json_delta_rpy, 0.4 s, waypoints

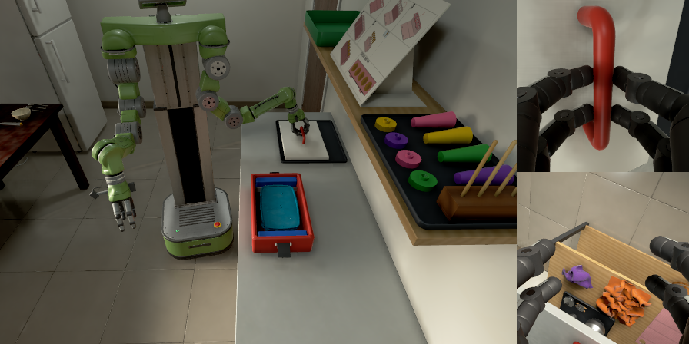R 666 -195 951, 37 6 -93, -91 -17 -38, 76, tips 18 -46 147, 18 46 146, -18 46 146, -18 -46 146. L 68 661 853, 7 42 -91, 15 89 42, 11, tips 18 13 146, 18 -14 146, -18 -14 146, -18 13 145. Base. Camera 1472 103 1796, -75 16 -64, 20 98 1

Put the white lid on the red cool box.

{"right": {"position": {"x": 0.8, "y": -1.0, "z": 0.4}, "rotation": {"roll": 0.0, "pitch": -0.1, "yaw": 0.4}, "grip": 0.61, "thumb": {"thumb_x": 0.0, "thumb_y": -0.3, "thumb_z": -0.8}, "index": {"index_x": 0.0, "index_y": 1.0, "index_z": 0.3}, "middle": {"middle_x": 0.0, "middle_y": 1.0, "middle_z": 0.3}, "ring": {"ring_x": 0.0, "ring_y": -1.0, "ring_z": 0.3}}, "left": {"position": {"x": 17.6, "y": -13.8, "z": 80.0}, "rotation": {"roll": -0.3, "pitch": 0.1, "yaw": 0.0}, "grip": 0.00, "thumb": {"thumb_x": 0.0, "thumb_y": -11.9, "thumb_z": -5.4}, "index": {"index_x": 0.0, "index_y": 18.2, "index_z": -8.2}, "middle": {"middle_x": 0.0, "middle_y": 17.5, "middle_z": -8.1}, "ring": {"ring_x": 0.0, "ring_y": -16.7, "ring_z": -7.5}}, "base": {"forward": 0.4, "left": -0.1, "turn_left": 0.0}}
